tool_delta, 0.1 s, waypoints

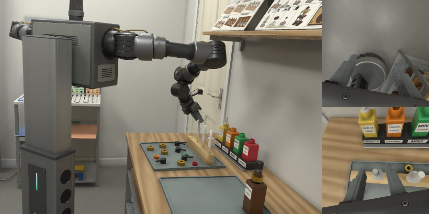R 231 409 1557, 56 76 32, 49 0 -87, 36. L -627 364 1937, 0 100 0, 96 0 28, 68. Base. Camera 598, 2 22 97, 100 -7 0

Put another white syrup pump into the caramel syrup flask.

R487499525500500500500 L500501500500500500500 B500500500
